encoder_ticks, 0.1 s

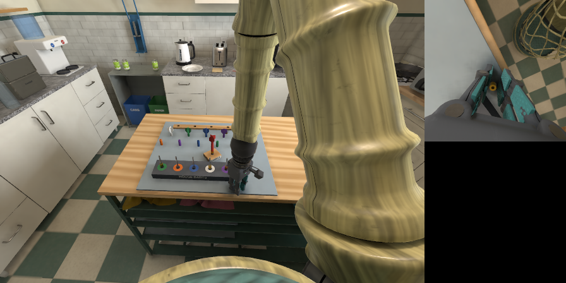R joints 145 1 -10 140 38 -8 114, 470 -286 29, -1 0 -100, -34 94 1, 20. Torso joints 679. Base. Head -23 41. Camera 128 -33 635, 70 -29 -66, -38 -92 0
3701,2058,1940,3641,2476,1961,3347,20,679,0,0,2048,1792,2515

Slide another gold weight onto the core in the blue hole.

3701,2058,1939,3640,2476,1959,3346,2,679,0,0,2048,1792,2515
